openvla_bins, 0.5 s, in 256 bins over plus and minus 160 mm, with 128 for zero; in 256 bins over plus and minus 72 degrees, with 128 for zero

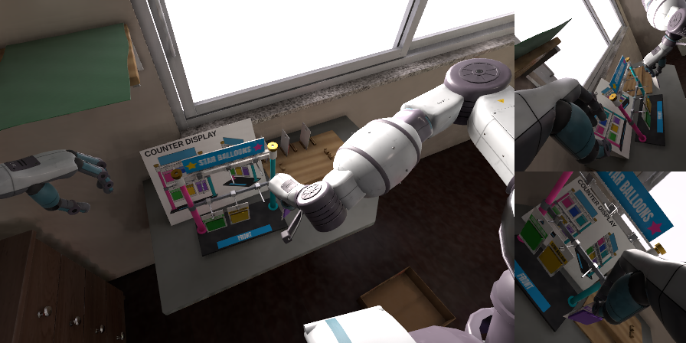R 86 88 795, 15 38 91, -59 -71 39, 0, tips 22 46 153, 26 63 155, 9 56 79. L -360 52 563, 17 49 85, -55 76 -33, 36, tips 22 -30 153, 34 -86 155, 9 -86 154. Base. Camera 865, -5 -64 -77

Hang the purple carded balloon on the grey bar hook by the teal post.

82 151 124 131 151 154 0 128 128 128 128 128 128 128 128 128 128 128 128 128 128 128 79 128 128 128 128 128 128 128 128 128 128 128 128
